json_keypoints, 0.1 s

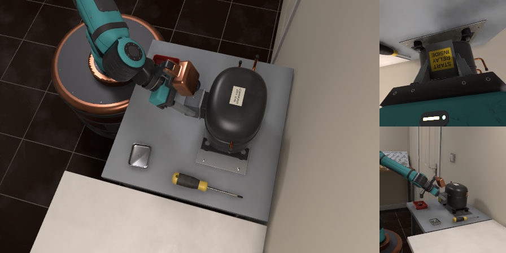R 641 -131 103, 70 29 -65, -39 92 0, 55. Camera 876 -419 864, -24 27 -93, 79 61 -3
{"arm": {"points": [556.8, -166.8, 180.9, 655.9, -166.2, 103.4, 626.8, -96.8, 103.4]}}

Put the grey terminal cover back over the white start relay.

{"arm": {"points": [561.0, -164.8, 180.7, 658.2, -159.7, 103.2, 632.9, -99.2, 103.2]}}
